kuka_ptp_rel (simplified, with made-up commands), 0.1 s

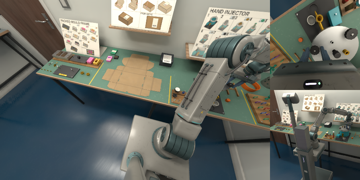R joints 8 45 -53 81 37 72 137, 507 -370 133, 0 0 -100, 37 93 0, 38. Torso joints 463. Base. Camera -10 168 634, 51 14 -85, 26 -97 0

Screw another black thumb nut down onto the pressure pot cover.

PTP_REL {A1 1.31, A2 -0.96, A3 2.62, A4 -0.03, A5 -2.03, A6 -0.78, A7 -10.57}
